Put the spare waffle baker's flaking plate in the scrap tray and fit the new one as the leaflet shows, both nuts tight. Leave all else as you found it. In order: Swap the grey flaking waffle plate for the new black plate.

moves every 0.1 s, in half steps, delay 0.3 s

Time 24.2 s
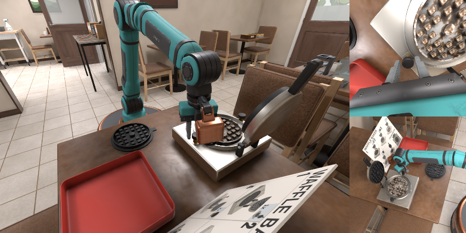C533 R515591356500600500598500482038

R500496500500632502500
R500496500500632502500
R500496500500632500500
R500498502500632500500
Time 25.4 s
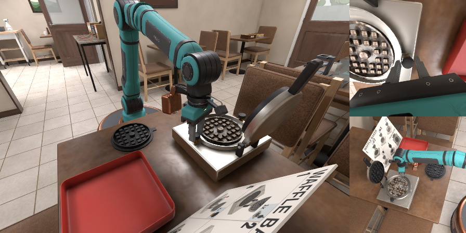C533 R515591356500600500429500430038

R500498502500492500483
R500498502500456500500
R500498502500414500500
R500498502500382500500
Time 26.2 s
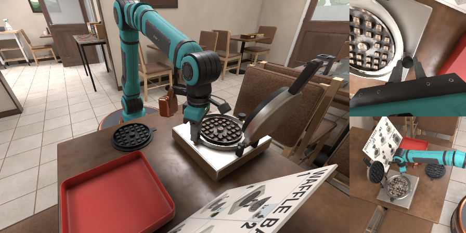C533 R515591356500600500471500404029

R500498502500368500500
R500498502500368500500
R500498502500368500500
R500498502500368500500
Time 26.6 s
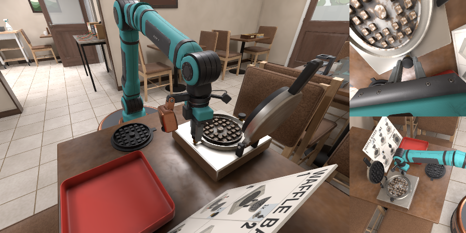C533 R515591356500600500549500413028

R500498502500368500500
R500498502500368500500
R500498502500384500500
R500498502500458500500
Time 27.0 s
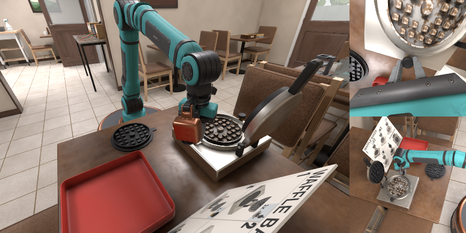C533 R515590356500600500597500474028

R498498501500542500510
R498498501500604500509
R498498501500626500500
R500496502500632500500
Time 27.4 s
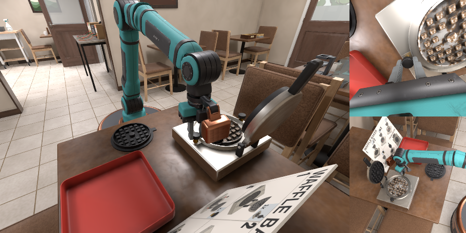C533 R515590356500600500597500525030

R500496502500632500500
R500496502500632500500
R500498502500632500500
R500498502500632500500
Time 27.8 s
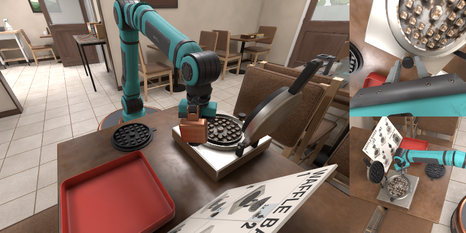C533 R515590356500600500583500444037

R500498502500632500500
R500496502502630500500
R498496501502630500500
R498498500502632500500
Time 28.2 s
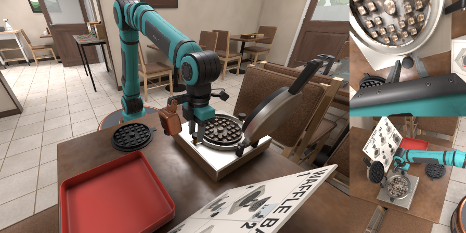C533 R515591357500600500528500404037

R498498500500618500500
R500498500500544500500
R500498502500458500483
R500498502500396500500
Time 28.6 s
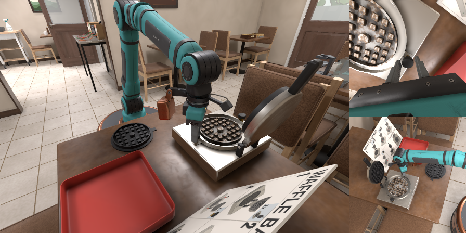C533 R515590356500600500443500418037

R500498502500372500500
R498498501500368500500
R498498501500368500500
R498498501500368500500
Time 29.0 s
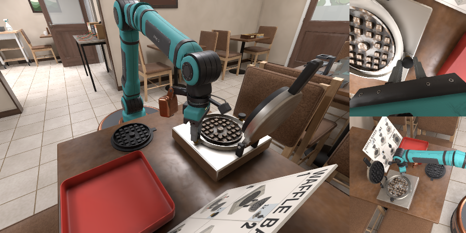C533 R515590356500600500471500404029

R498498501500368500500
R500498502500368500500
R500498502500368500500
R500498502500368500500
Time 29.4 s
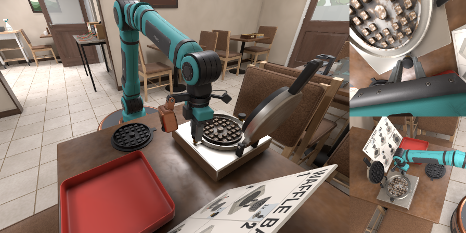C533 R515590356500600500549500413029

R498498501500368500500
R498498501500368500500
R498498501500384500500
R498498501500458500500
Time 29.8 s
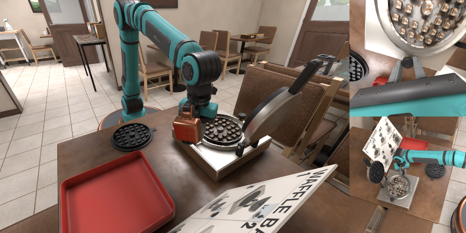C533 R515590356500600500597500474029

R498498501500542500510
R498498501500602500509
R500498502500626500500
R500496502500632500500
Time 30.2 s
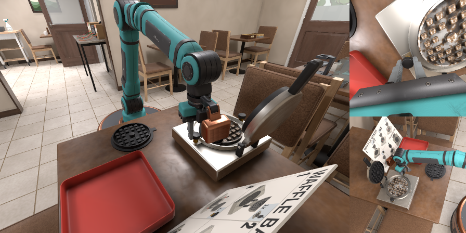C533 R515590356500600500597500525029

R500496502500632500500
R500496502500632500500
R500498500500632500500
R500498500500632500500
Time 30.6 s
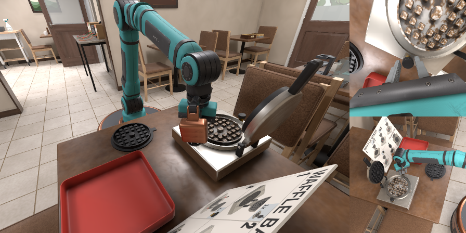C533 R515590356500600500588500453038

R500498500500632500500
R500498502500632500500
R500496502502632500500
R498496501502630500500
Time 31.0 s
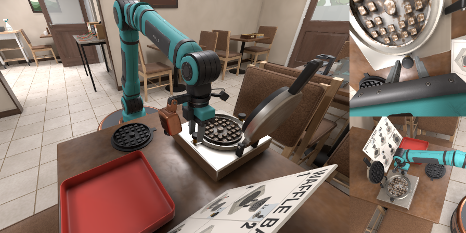C533 R515590356500600500528500404038

R498498501502616500500
R498498501500542500500
R500498502500458500483
R500496502500396500500
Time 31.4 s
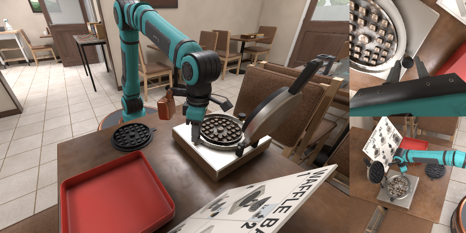C533 R515590356500600500451500413038

R500498502500374500500
R500496502500368500500
R500496502500368500500
R500496502500368500490
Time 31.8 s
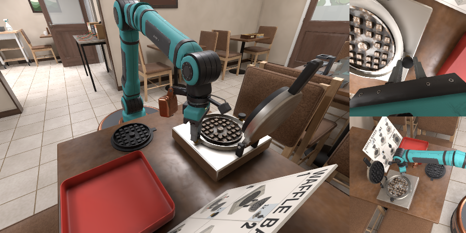C533 R515590356500600500471500404029

R500496502500368500500
R500496502500368500500
R500496502500368500500
R500496502500368500500
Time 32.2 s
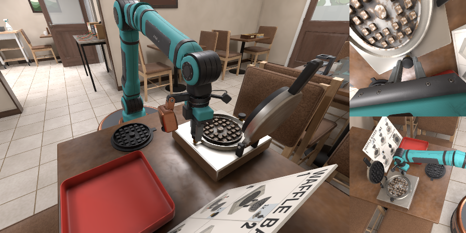C533 R515590356500600500549500413028

R500496502500368500500
R500498502500368500500
R500498502500376500500
R498498501500414500500
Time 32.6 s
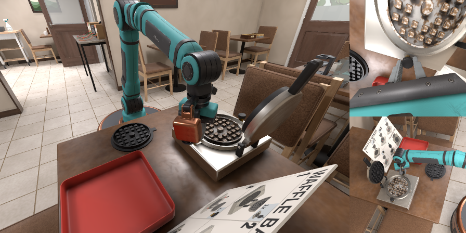C533 R515590356500600500599500484028

R498498501500456500500
hold
hold
hold
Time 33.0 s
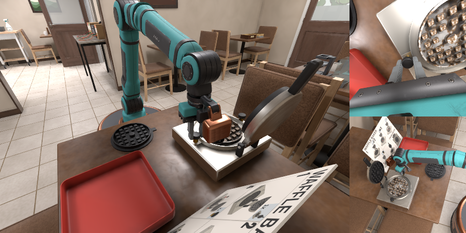C533 R515590356500600500592500538028

R500498502500544500510
R500498502500590500509
R500496502500624500500
R498496501500632500500
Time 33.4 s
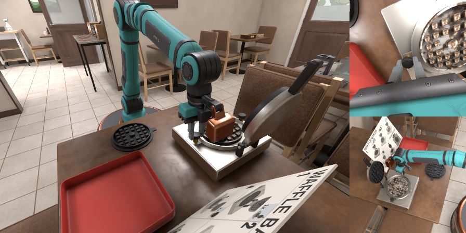C533 R515590356500600500592500540029

R498496501500634500500
R500498502500634500500
R500498502500634500500
R500498502500620500500
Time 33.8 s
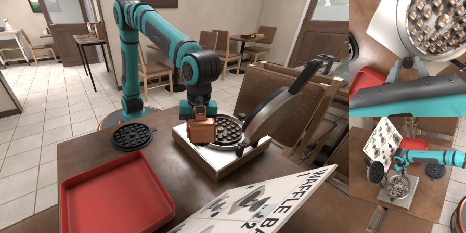C533 R515590356500600500596500471037

R500496502500544500500
R500496502500458500483
R500494502500394500500
R498494500500370500500
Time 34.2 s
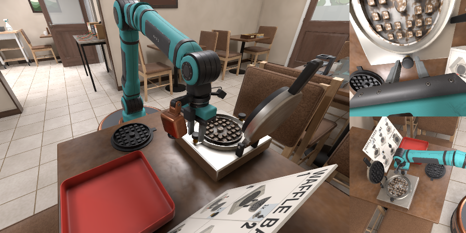C533 R515590356500600500549500413037

R498494501500366500500
R498494501500366500500
R500496502500366500500
R500496502500372500500
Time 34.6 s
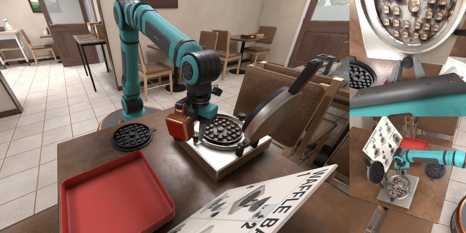C533 R515590356500600500589500454029

R500496502500410500500
hold
hold
hold
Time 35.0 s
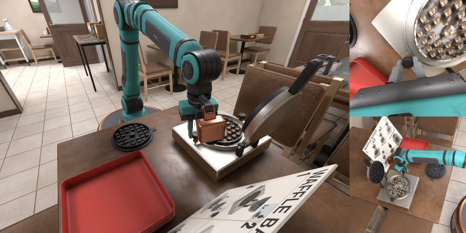C533 R515590356500600500595500530029

hold
R498486501
R498472501
R498460501
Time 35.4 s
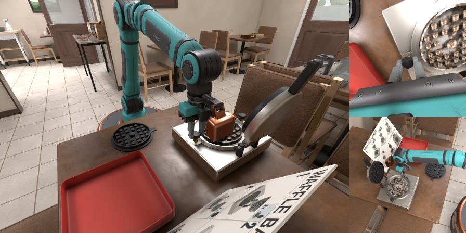C533 R515589356500600500591500541029

R497458505500498500500
R488464522500494500500
R476474547500492500500
R460486575500490500500
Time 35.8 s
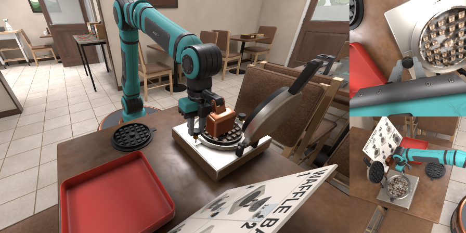C533 R515584357500600500591500541029

R452494593500490500500
R450514592500488500500
R457534582500488500500
R470550552500490500500
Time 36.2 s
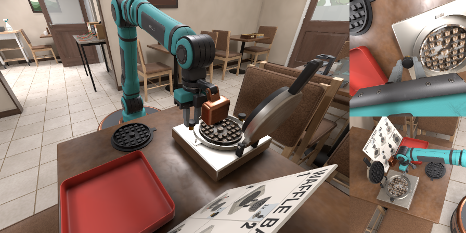C533 R510582367500600500589500546029

R485552527
R496544509
R499532504500498500514
R500518502
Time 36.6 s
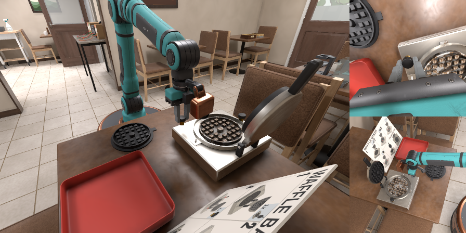C533 R504589378500600500586500551029

hold
hold
hold
hold
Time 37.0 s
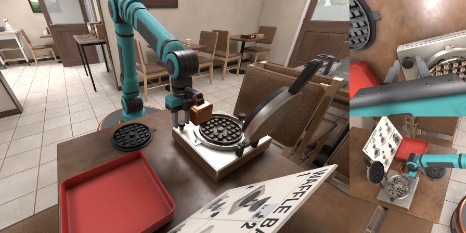C533 R504594378500600500585500552043

R500486502
R500472502
R500456502
R503450503
R530456514500496500500
R562464526500490500500
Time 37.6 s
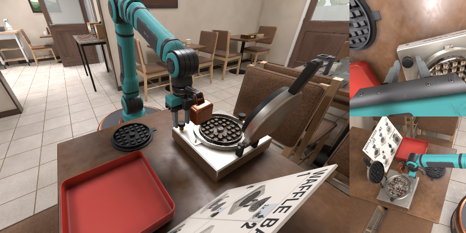C533 R504591378500600500585500552043

R593480538500484500500
R609488542500482500500
R616494546500480498500
R616498546500480498500
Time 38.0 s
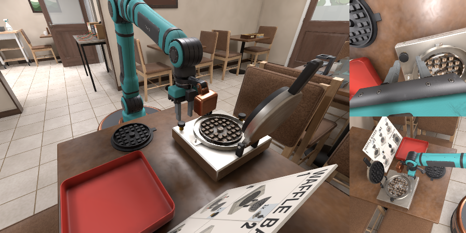C533 R513584382500600500583500556043

R616498546500480498500
R616498546500480500500
R619498536500482500500
R620498524500484498500
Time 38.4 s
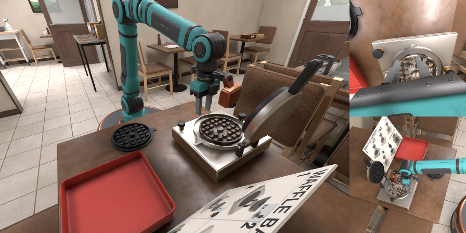C533 R533583389500600500575500566043

R615500500500486498500
R604502481500490498500
R578504468
R553502468
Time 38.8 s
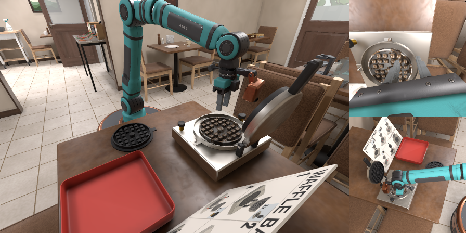C533 R552583394499600499569501573043

R526498478
R511496490
hold
hold
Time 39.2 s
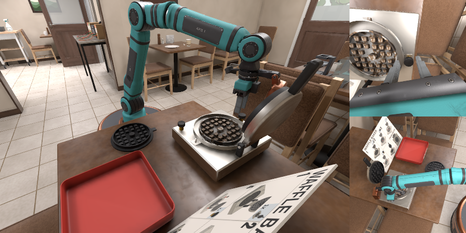C533 R566584388500600500566500575043

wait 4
R496496499
hold
hold
hold
R498514501
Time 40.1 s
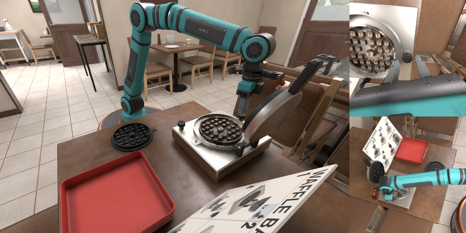C533 R566584388500600500566500575043

R498528501
R498538500
R498534501
R498522501
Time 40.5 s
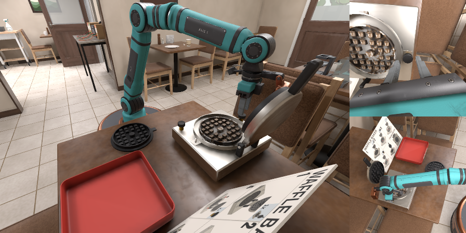C533 R566587388500600500566500575043

R498508501
hold
R496498501500500500478
hold
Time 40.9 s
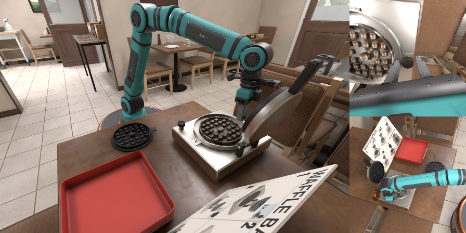C533 R566591388500600500566500575043

hold
R498496500
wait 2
R498496500500492500500
R498496500500454500500
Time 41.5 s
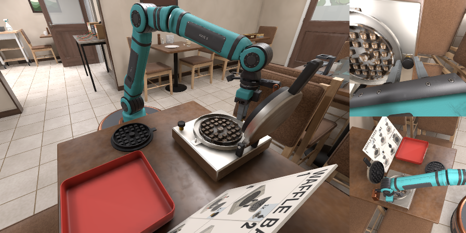C533 R566591388500600500566500575029

R498496500500410500500
R498496500500376500490
R498496500500364500500
R498496500500362500500
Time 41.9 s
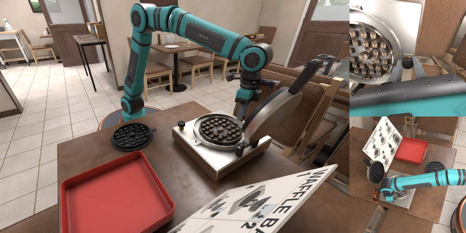C533 R566591388500600500555500584029

R498496501500362500500
R498496501500362500500
R498496501502362500500
R498496501502362500500
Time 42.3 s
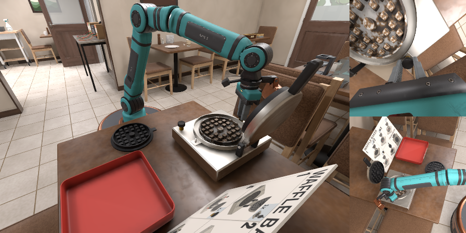C533 R566591388500600500477500597028

R498496501502364500500
R497496503502364500500
R497496503500362500500
R497496503500362500500
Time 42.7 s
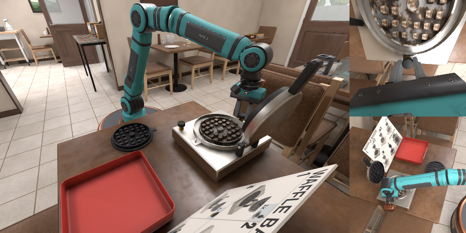C533 R566591387500600500412500548028

R497496503500378500500
R497496503502456500500
R495496503502544500510
R495496503502608500509
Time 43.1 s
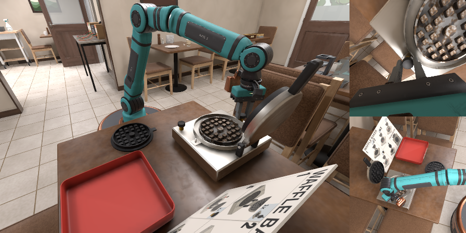C533 R566591387501600500405500468028

R497496503500632500500
R498498500500638500500
R498498500500638500500
R498498500500638500500
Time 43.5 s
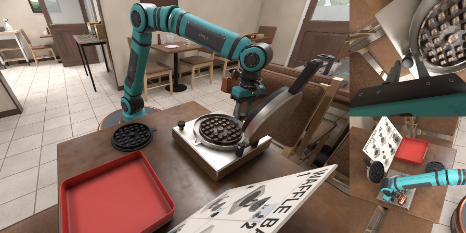C533 R566591388500600500400500490037

R498496501500638500500
R498496501500638498500
R498496501500638498500
R498498501500636500500
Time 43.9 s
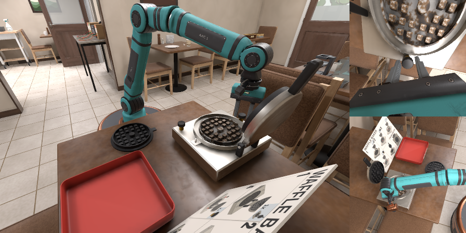C533 R566591388500600500426500568037

R498498501500636500500
R498498500498638500500
R498496500498622500500
R498496501498546500500
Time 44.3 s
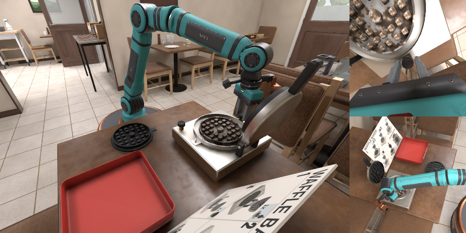C533 R566591388500600501501499600037

R498496501500456500483
R498496501500392500500
R498496501500368500500
R498496501500362500500
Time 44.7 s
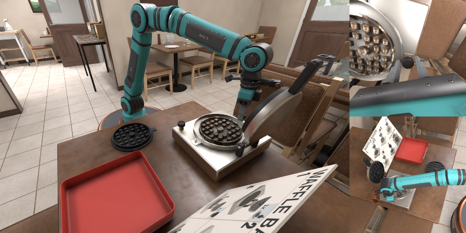C533 R566591388500600500552500585034

R498496501500362500500
R498496501500362500500
R498496501500362500500
R498496501500362500500
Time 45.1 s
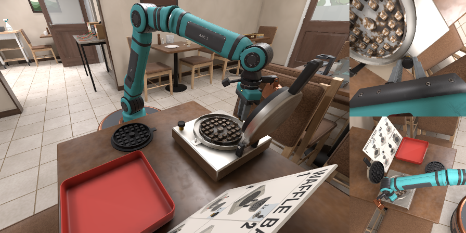C533 R566591388500600500478500597029

R498496501500362500500
R498496501500362500500
R498496501500362500500
R498496501500362500500
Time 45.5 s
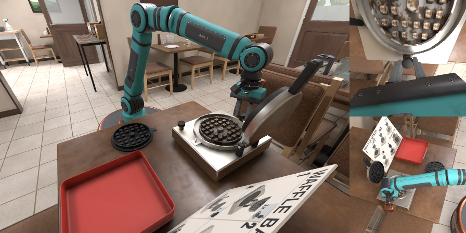C533 R566591388500600500413500549029

R498496501500378500500
R496496501500456500500
R496496501502544500510
R496496501502608500509
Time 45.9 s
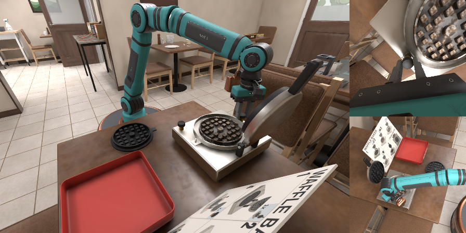C533 R566591388500600500405500468029

R498498501500632500500
R500498502500638500500
R498498501500638500500
R498496501500638500500
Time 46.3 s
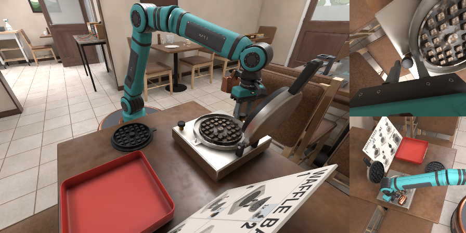C533 R566591388500600500400500501038

R498496500500638500500
R498496500498638500500
R498496500498638500500
R498496501498638500500
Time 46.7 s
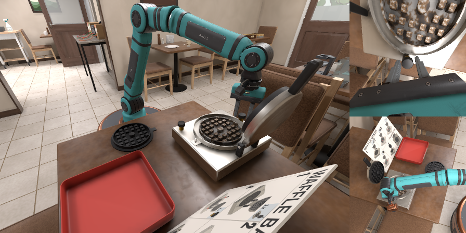C533 R566591388499600500434499575038

R498496501500636498500
R498498501500636498500
R498498501498630500500
R498498501498592500500
